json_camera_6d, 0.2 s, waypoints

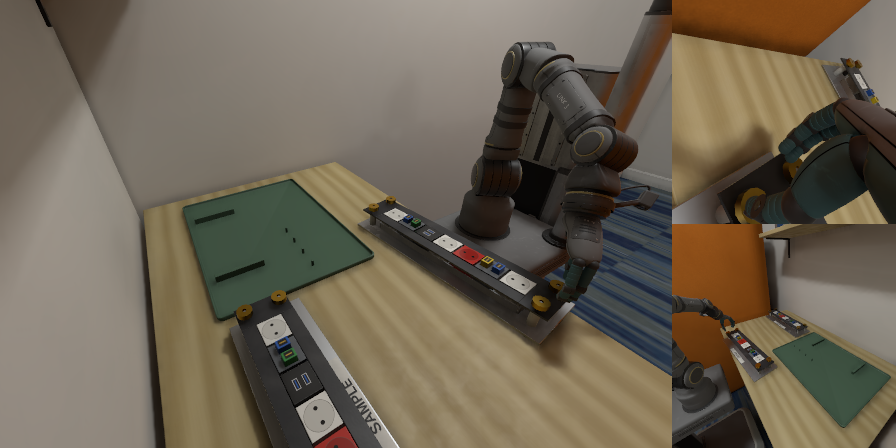R 376 99 502, 4 83 56, -50 50 -71, 43, tips 13 11 105, 14 67 104, 3 67 105. Base. Camera 453, -3 -83 -55
{"arm": {"position": [0.376, 0.099, 0.502], "rotation": [0.864, 0.251, -0.438, -0.503, 0.497, -0.707], "gripper": 0.043, "thumb": [0.013, 0.011, 0.105], "index": [0.014, 0.067, 0.104], "middle": [0.003, 0.067, 0.105]}, "base": [0.000, 0.000, 0.000]}

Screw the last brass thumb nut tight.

{"arm": {"position": [0.376, 0.093, 0.498], "rotation": [0.870, 0.245, -0.428, -0.491, 0.500, -0.713], "gripper": 0.051, "thumb": [0.013, 0.006, 0.105], "index": [0.014, 0.074, 0.104], "middle": [0.003, 0.072, 0.105]}, "base": [0.000, 0.000, 0.000]}
